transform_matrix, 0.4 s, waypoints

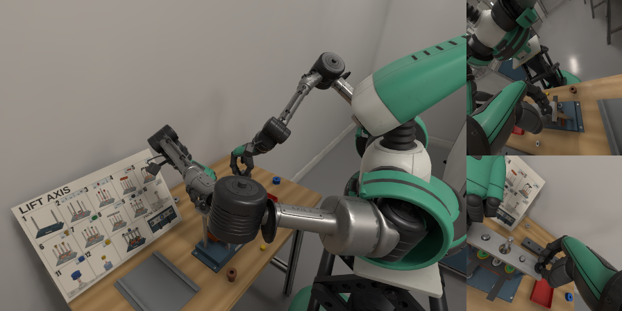R 462 14 987, 1 0 -100, 97 -23 1, 7, tips 6 37 122, 24 57 123, 7 62 125, -10 43 56, -22 42 51. L 501 194 980, 0 -2 -100, 97 25 0, 19, tips 14 -30 123, 23 -64 124, 5 -65 125, -10 -43 56, -22 -42 51. Base. Camera 160 678 1498, 39 -77 -51, -89 -46 1
right matrix: 0.234 0.972 0.011 0.462 0.972 -0.234 0.000 0.014 0.003 0.011 -1.000 0.987; gripper: 0.007; thumb: 0.006 0.037 0.122; index: 0.024 0.057 0.123; middle: 0.007 0.062 0.125; ring: -0.010 0.043 0.056; little: -0.022 0.042 0.051
left matrix: -0.248 0.969 0.002 0.501 0.969 0.248 -0.016 0.194 -0.016 -0.002 -1.000 0.980; gripper: 0.019; thumb: 0.014 -0.030 0.123; index: 0.023 -0.064 0.124; middle: 0.005 -0.065 0.125; ring: -0.010 -0.043 0.056; little: -0.022 -0.042 0.051
base: 0.000 0.000 0.000

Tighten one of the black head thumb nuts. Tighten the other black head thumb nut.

right matrix: 0.269 0.963 0.012 0.462 0.963 -0.269 0.002 0.015 0.005 0.011 -1.000 0.987; gripper: 0.000; thumb: 0.017 0.057 0.115; index: 0.022 0.052 0.122; middle: 0.006 0.051 0.120; ring: -0.010 0.043 0.055; little: -0.021 0.042 0.051
left matrix: -0.248 0.969 0.002 0.500 0.969 0.248 -0.017 0.194 -0.017 -0.002 -1.000 0.981; gripper: 0.004; thumb: 0.015 -0.060 0.111; index: 0.022 -0.051 0.120; middle: 0.005 -0.052 0.119; little: -0.021 -0.041 0.052
